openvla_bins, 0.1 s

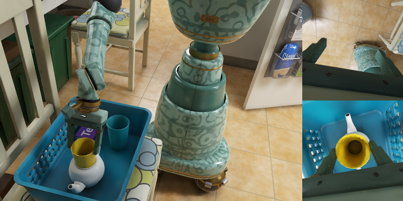R -202 138 814, -17 95 28, -96 -22 15, 73. L 454 26 603, -7 78 62, -96 -21 16, 110. Camera 1288, 7 -78 -62

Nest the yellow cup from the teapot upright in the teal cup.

128 128 128 128 128 128 147 128 128 128 128 128 128 255
